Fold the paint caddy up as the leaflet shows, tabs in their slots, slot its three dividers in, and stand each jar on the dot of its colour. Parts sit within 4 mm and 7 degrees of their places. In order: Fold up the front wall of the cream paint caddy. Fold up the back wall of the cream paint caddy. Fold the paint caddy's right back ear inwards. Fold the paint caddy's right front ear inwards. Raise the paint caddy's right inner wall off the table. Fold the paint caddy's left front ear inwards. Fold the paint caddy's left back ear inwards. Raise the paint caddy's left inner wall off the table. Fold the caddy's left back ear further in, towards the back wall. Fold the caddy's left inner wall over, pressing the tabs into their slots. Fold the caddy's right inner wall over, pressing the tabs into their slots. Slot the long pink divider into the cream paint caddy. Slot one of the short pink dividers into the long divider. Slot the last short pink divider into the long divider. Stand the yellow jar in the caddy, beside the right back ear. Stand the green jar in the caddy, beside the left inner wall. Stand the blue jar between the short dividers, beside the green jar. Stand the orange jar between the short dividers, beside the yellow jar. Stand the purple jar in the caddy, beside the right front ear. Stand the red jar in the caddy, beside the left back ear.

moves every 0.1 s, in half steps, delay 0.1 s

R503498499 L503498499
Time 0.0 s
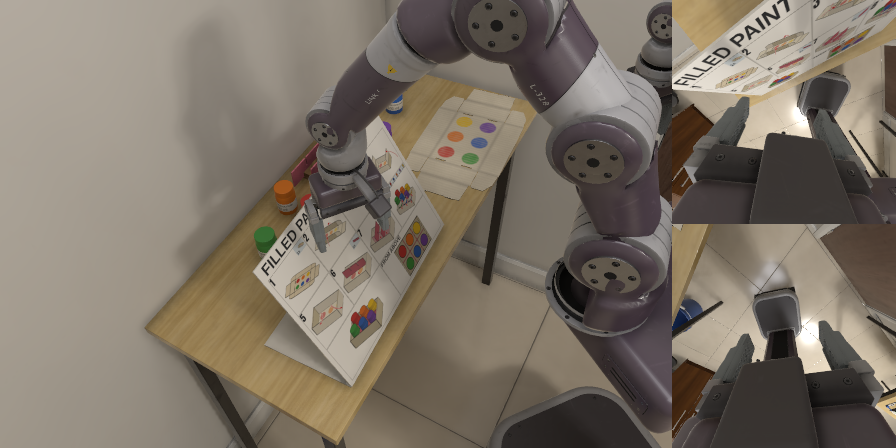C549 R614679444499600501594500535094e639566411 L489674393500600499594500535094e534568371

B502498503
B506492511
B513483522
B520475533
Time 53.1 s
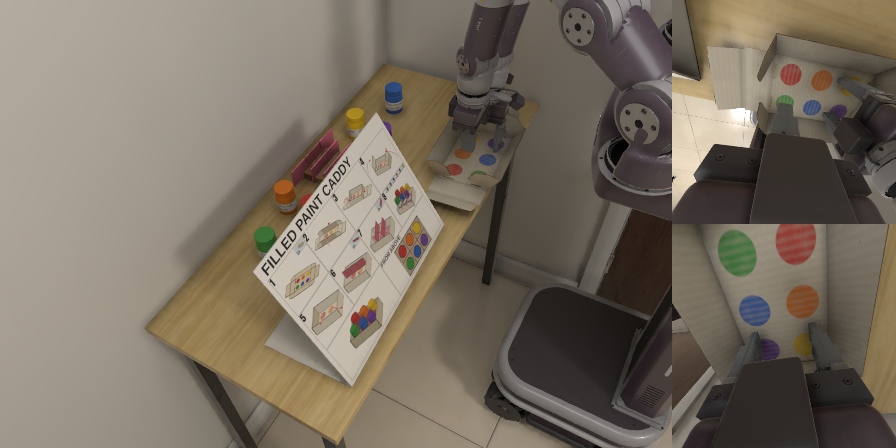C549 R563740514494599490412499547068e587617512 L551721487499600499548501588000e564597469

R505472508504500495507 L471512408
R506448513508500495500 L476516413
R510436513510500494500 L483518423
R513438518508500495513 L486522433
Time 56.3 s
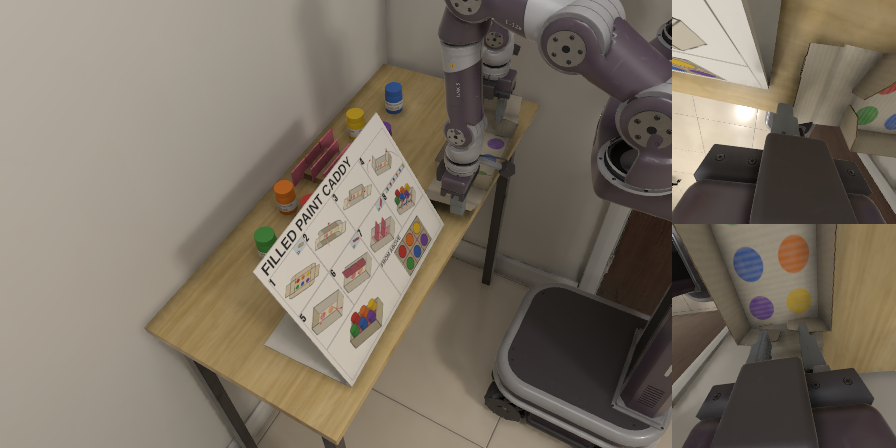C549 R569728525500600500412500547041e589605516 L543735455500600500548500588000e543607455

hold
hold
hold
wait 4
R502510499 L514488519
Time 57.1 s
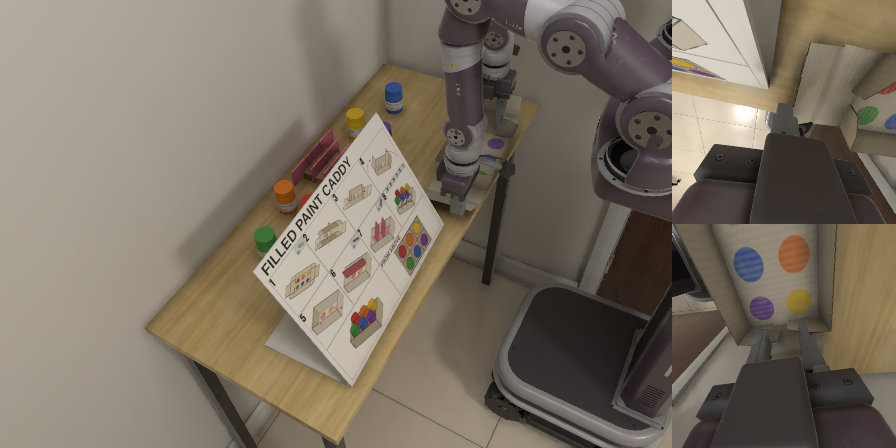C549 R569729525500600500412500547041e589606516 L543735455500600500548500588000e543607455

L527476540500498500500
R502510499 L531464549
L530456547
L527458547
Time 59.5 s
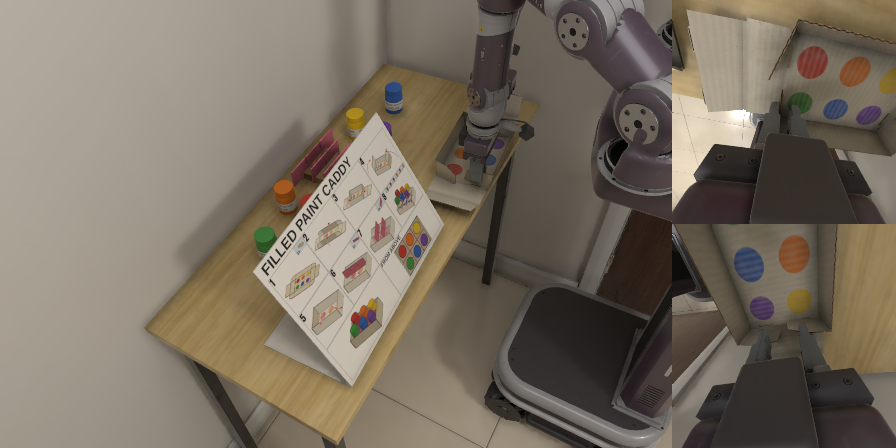C549 R569728525500600499412501547042e589606516 L557735480500600500547500588016e562608473

hold
hold
L502486499
L502472499
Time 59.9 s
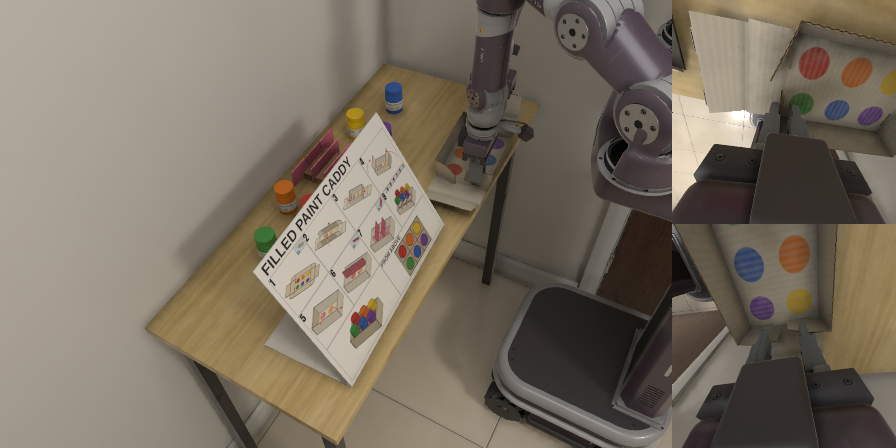C549 R569728525500600499412501547041e589606516 L557734480500600500547500588016e562607472

L501466497
L499466494500500500493
L490472480
L480482465500500500486
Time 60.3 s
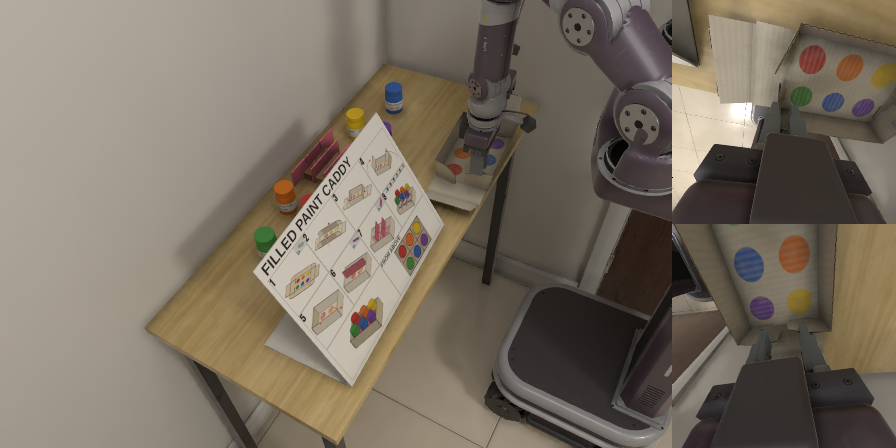C549 R569728525500600499412501547042e589606516 L556728479500600500547500588008e563602470

L469494444
L459502427
L456510419
L457518420
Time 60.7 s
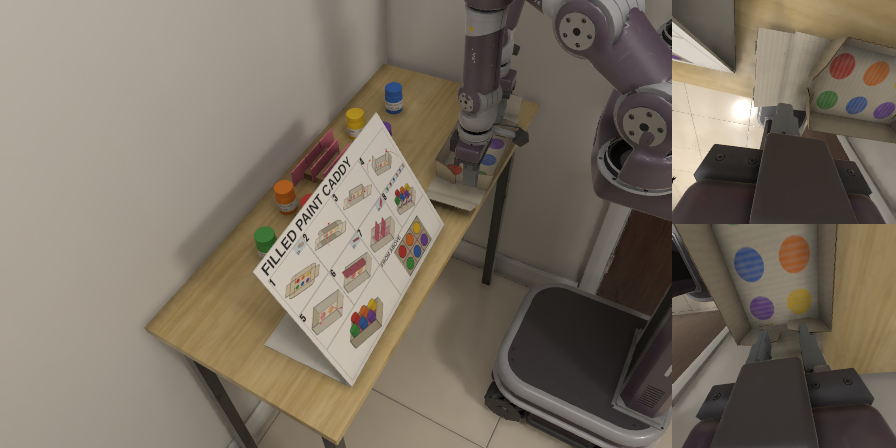C549 R569728525500600499412501547042e589606516 L549727465500600501547499588000e555599462

L465524437
L476530458
L489536479
L497538492
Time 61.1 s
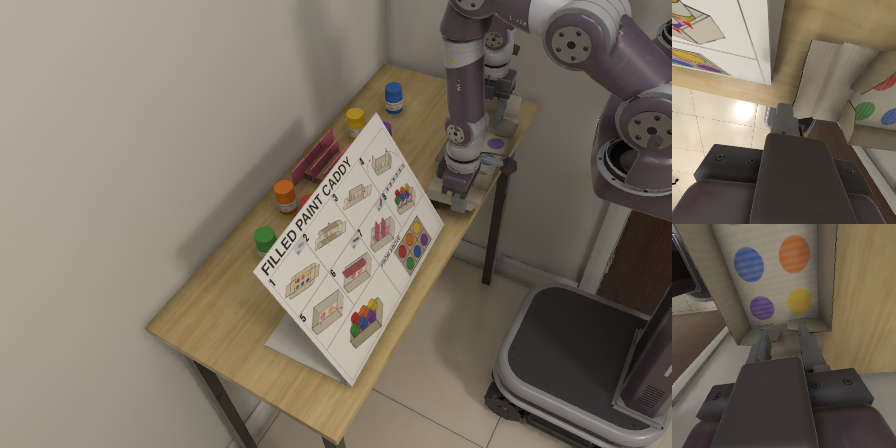C549 R569728525500600500412501547042e589606516 L543733453501600501547499588000e544604453

L502536499
L503528505
L504516510
L506506513
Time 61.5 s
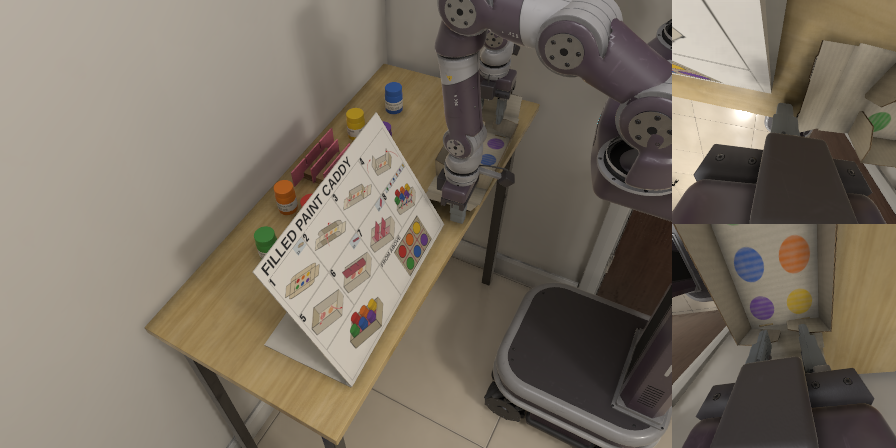C549 R569728525500600499412501547042e589605516 L543740454500600500547500588000e542612454

L508496514
L508488514
L510484515
L511480517
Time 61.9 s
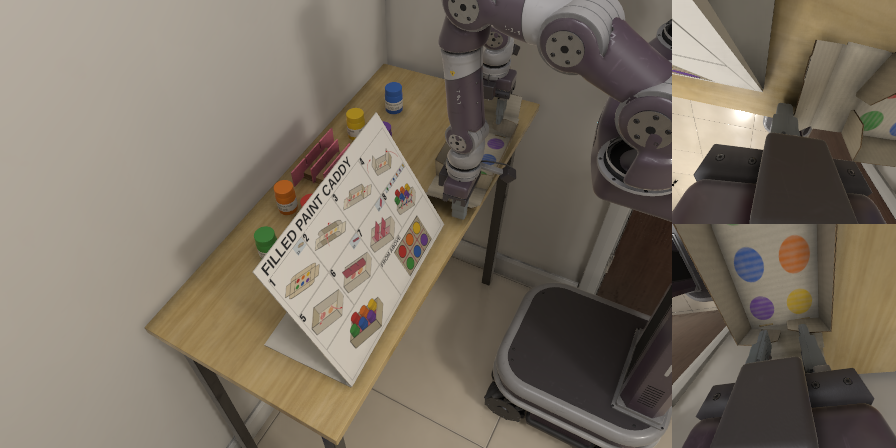C549 R569728525500600500412501547042e589606516 L544739456500600500547500588000e544612456

L513476520
L515472524
L517470527
L515468528
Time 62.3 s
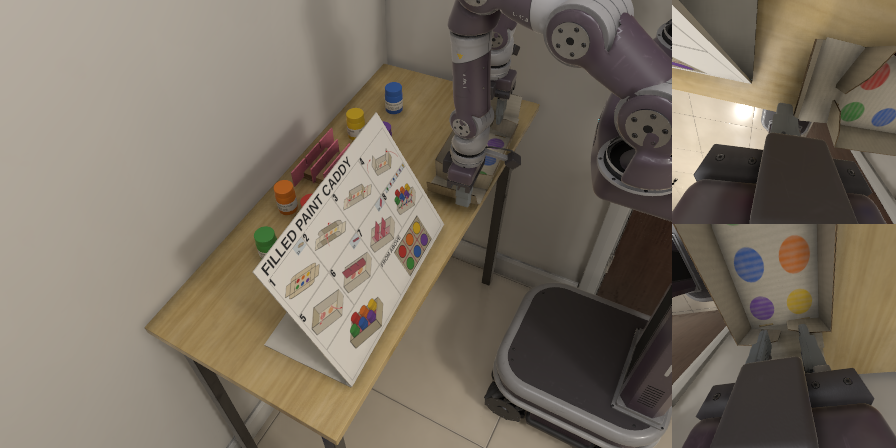C549 R569728525500600499412501547041e589606516 L547733461500600500547500588000e548607459

L515468528
L516470530
L517470532
L516470530500500500512
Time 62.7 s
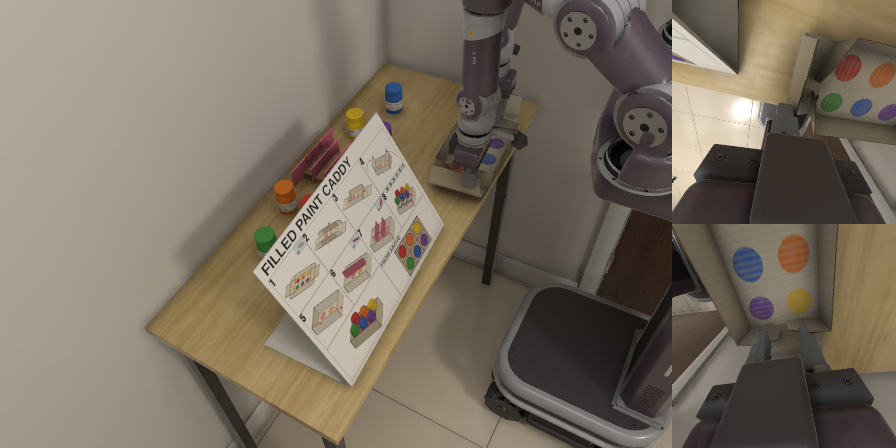C549 R569728525500600500412500548042e589605516 L550727467500600500547500588000e554600462

L516476530
L516482530500500500519
L515490528
L514498527500500500512
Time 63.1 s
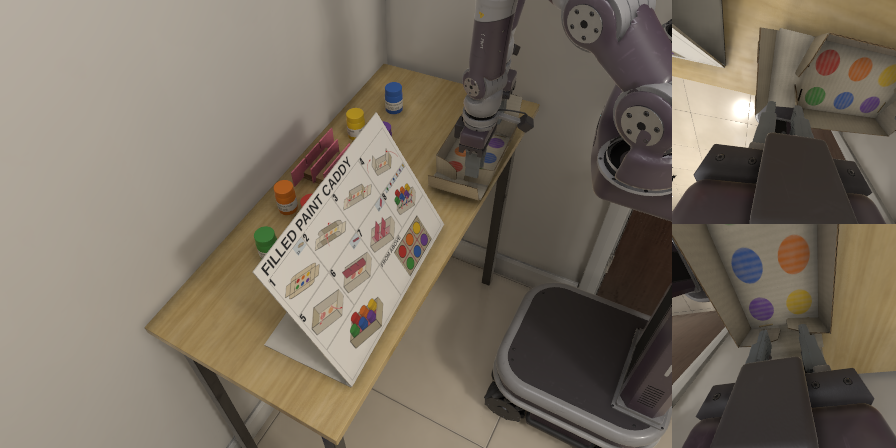C549 R569728525500600500412500548042e589605516 L553722473500600500547500588024e560596464

L512508523
L512514519500500500509
L511522517
L510526515
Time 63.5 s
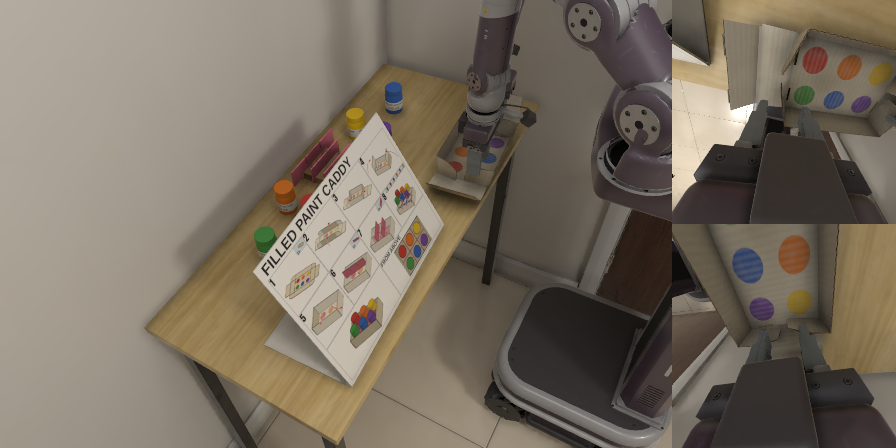C549 R569728525500600499412500547042e589605516 L556724478500600500547500588045e563597467

L507526512
L505524508502500499495
L504520507
L503518505500500500491
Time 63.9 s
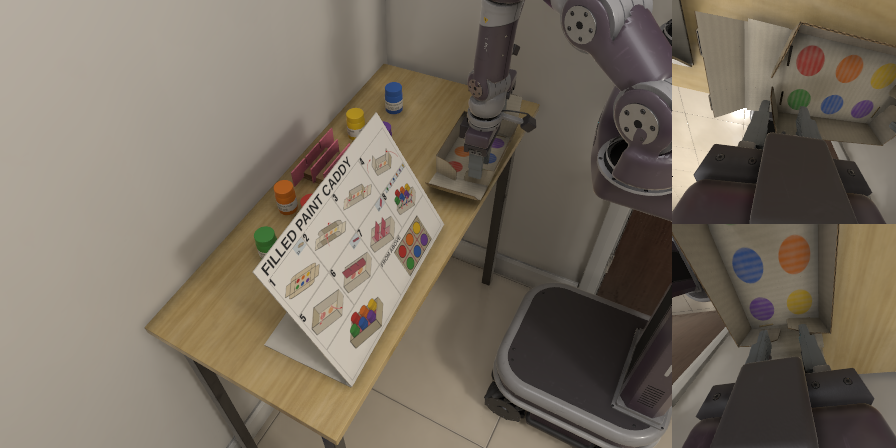C549 R569728525500600499412501547042e589605516 L557730481500600500547500588040e564603471

L501518502
L499516498500500500492
L498512497
L500508496500500500493
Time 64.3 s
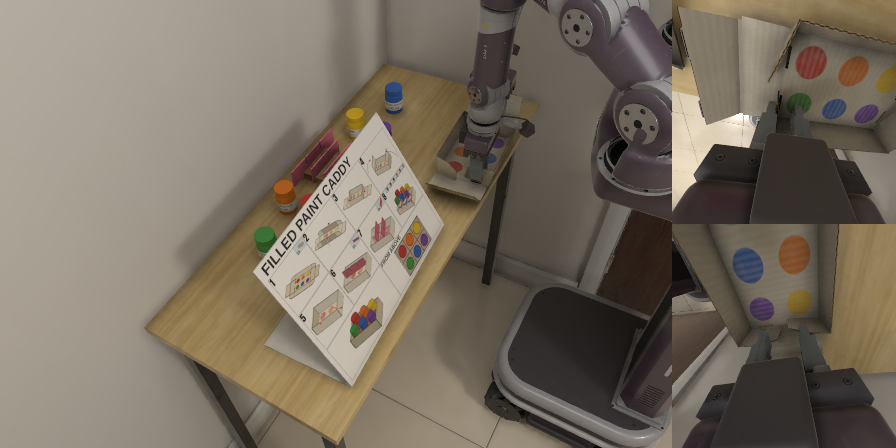C549 R569728525500600499412501547042e589606516 L557734481500600500547500588023e563607472

L499504494
L497502495
Le510504478
Le513502480
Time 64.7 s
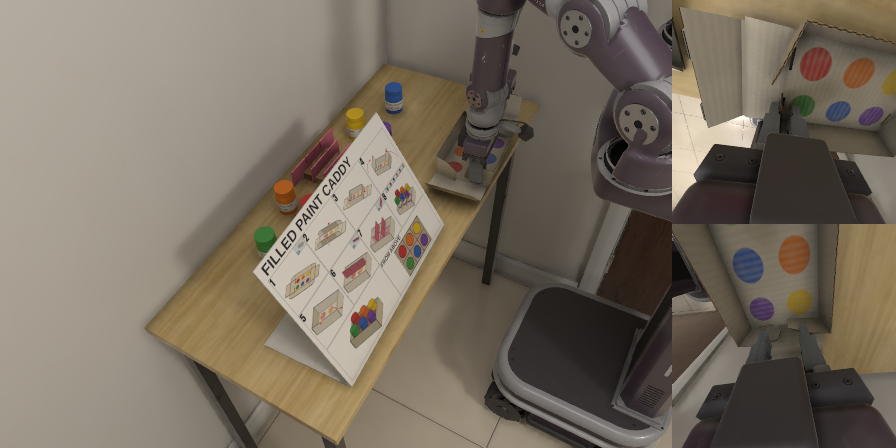C549 R569728525500600499412501547042e589606516 L557735480500600500547500588016e562608472

L502498499
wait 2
L502510499
L500520500501502502500
L501524502
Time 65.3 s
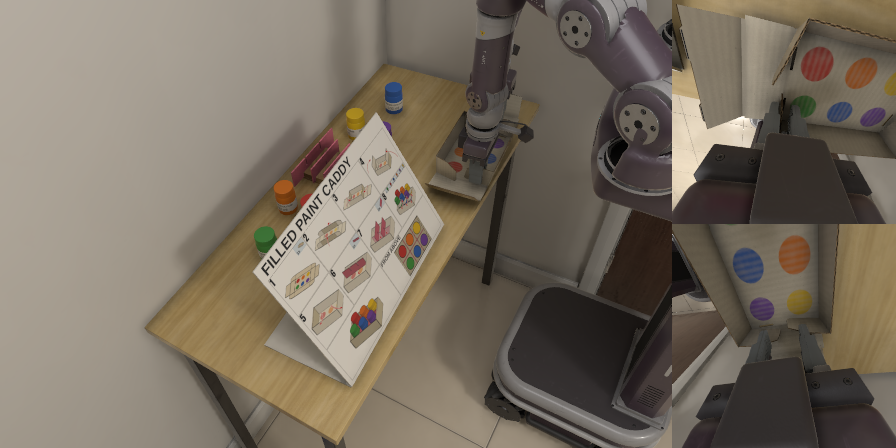C549 R569728525500600499412501547042e589606516 L557737480500600500547500588016e562609472

L501522502
L502518499
hold
L500484500
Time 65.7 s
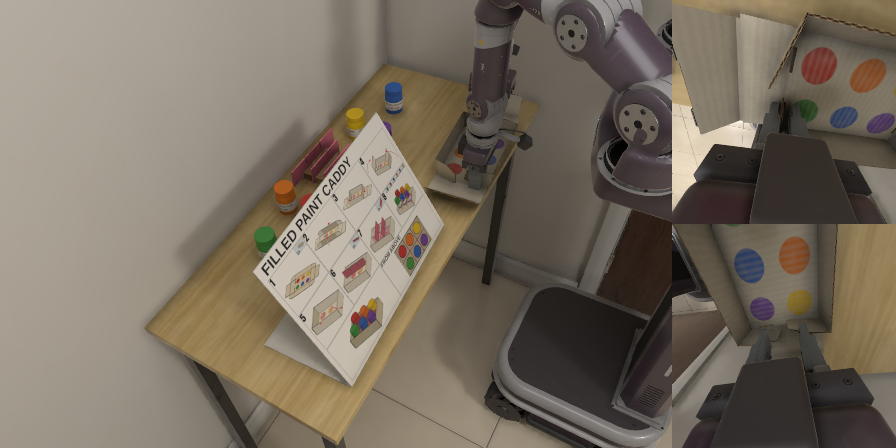C549 R569728525500600499412501547042e589605516 L557741480500600500548500588016e561613473

L500456500
L502438499
L500434496500500500491
L489454483
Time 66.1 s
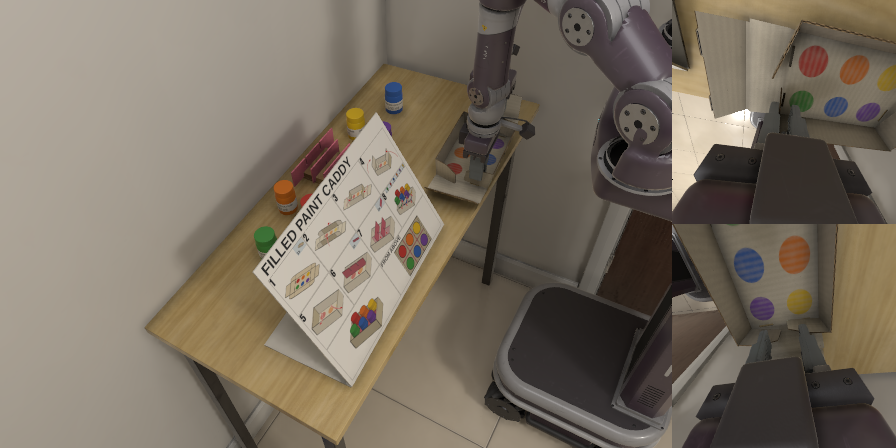C549 R569728525500600499412501547041e589606516 L557731480500600501548500588016e563606471

L480480472497500499488
L478502469
L480520472
L489536483
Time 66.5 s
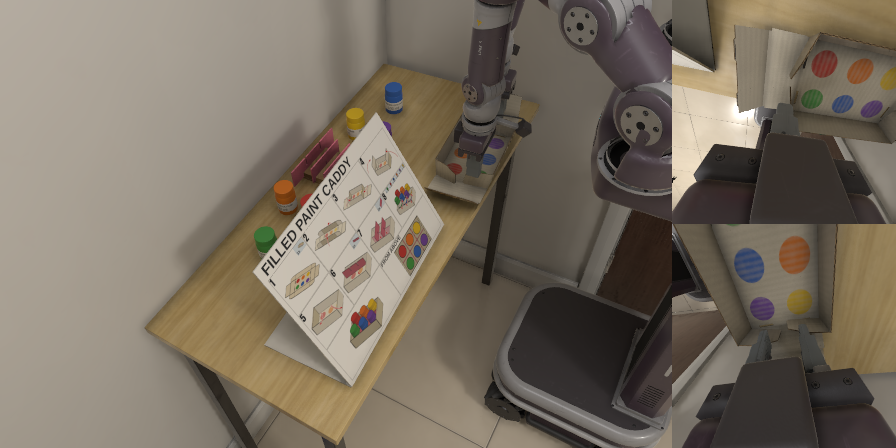C549 R569728525500600499412501547042e589606516 L553728474500600500548500588000e560601467

L497542499501500502500
L506532517
L514518534
L519506545
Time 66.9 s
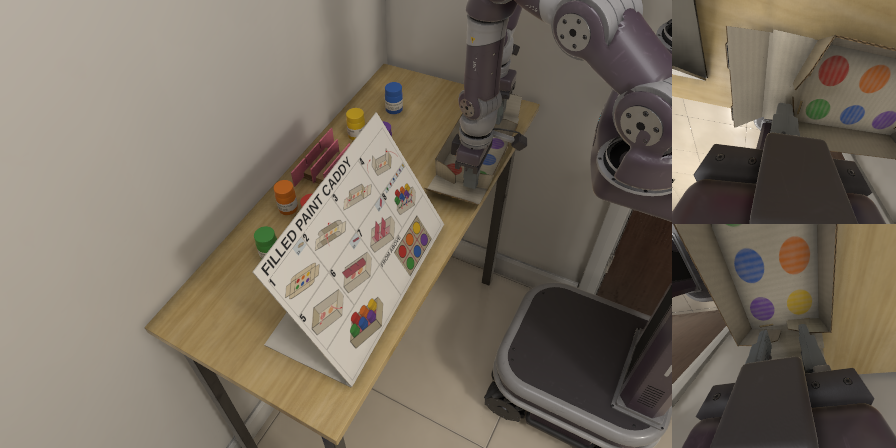C549 R569728525500600499412501547042e589606516 L553736475500600500548500588000e557608468

L522500547500500500500
L523500545
L524498535
L527498521
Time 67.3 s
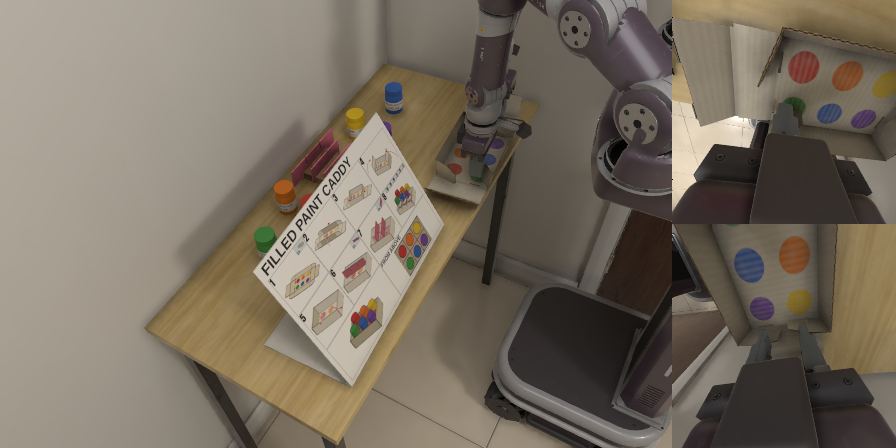C549 R569728525500600499412500547042e589606516 L557736485500600500548500588000e563610473

L529500508
L525500499
L520498494
L511498495
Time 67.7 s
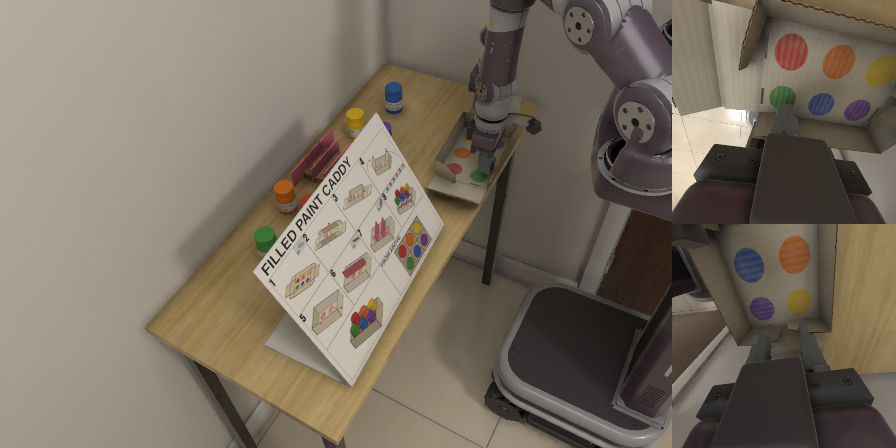C549 R569728525500600499412501547042e589606516 L563736486500600500548500588000e568610476

L502498496
L491490501
L480478506
L470460505
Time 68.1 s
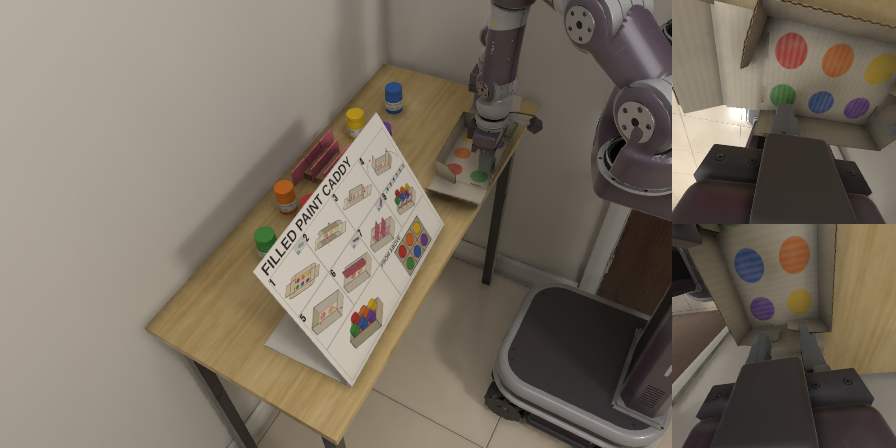C549 R569728525500600499412501547042e589606516 L561734487500600500548500588000e568608475

L464450494
L444460478
L427480466
L420500463
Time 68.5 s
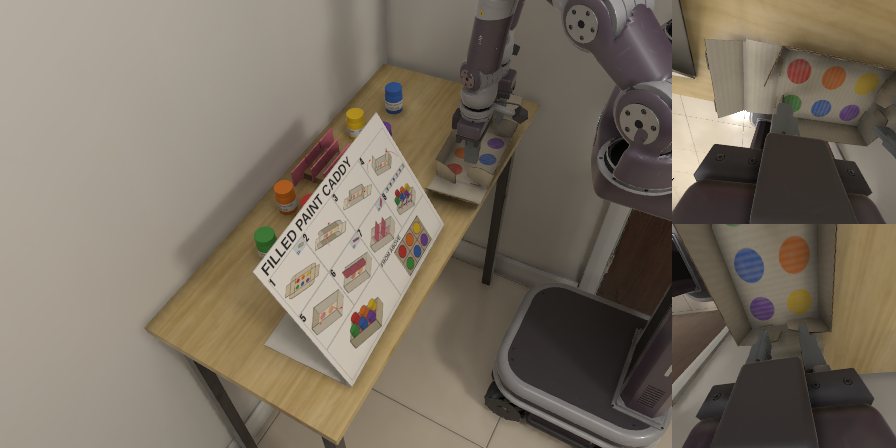C549 R569728525500600499412501547042e589606516 L549726483500600500548500588000e560601467

L429514469
L455534481
L485548498
L509542518
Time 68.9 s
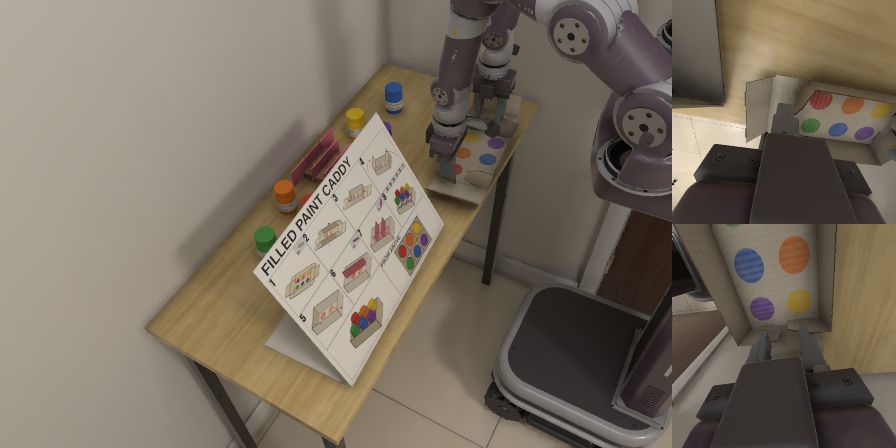C549 R569728525500600500412501547042e589605516 L539731478501600500548500588000e553605464

L522526536
L528510544
L531502546
L528500544
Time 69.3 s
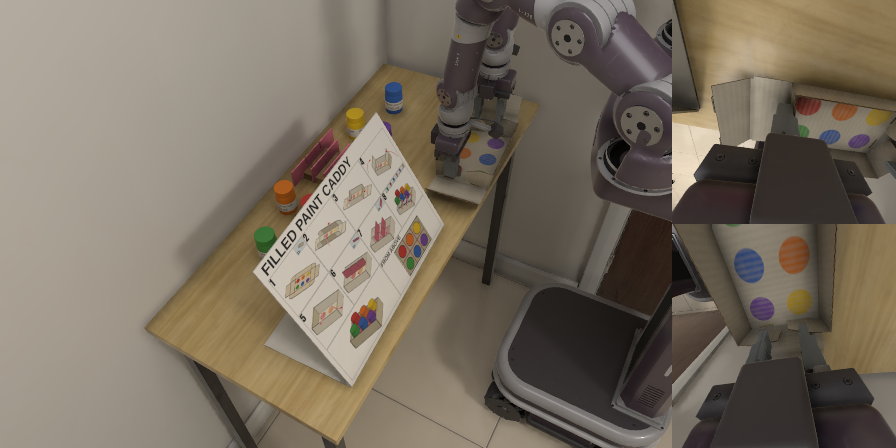C549 R569728525500600499412501547042e589605516 L543736486500600500548500588000e556612469

L518498540
L506498532
L494498525
L488500519
